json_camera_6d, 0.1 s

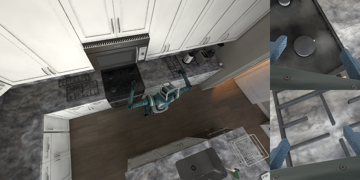R 852 -397 1996, -15 -37 92, 99 -11 11, 104. L 14 -121 1717, 19 -42 89, 96 29 -6, 104. Base. Camera 1722, 6 -39 -92
{"right": {"position": [0.852, -0.397, 1.996], "rotation": [-0.060, -0.924, -0.379, 0.987, -0.111, 0.115], "gripper": 0.104}, "left": {"position": [0.014, -0.121, 1.717], "rotation": [0.230, -0.861, -0.453, 0.955, 0.289, -0.064], "gripper": 0.104}, "base": [0.000, 0.000, 0.000]}

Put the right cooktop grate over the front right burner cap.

{"right": {"position": [0.852, -0.397, 1.996], "rotation": [-0.059, -0.924, -0.378, 0.987, -0.111, 0.116], "gripper": 0.104}, "left": {"position": [0.015, -0.121, 1.717], "rotation": [0.231, -0.861, -0.452, 0.955, 0.290, -0.063], "gripper": 0.104}, "base": [-0.001, -0.016, 0.019]}
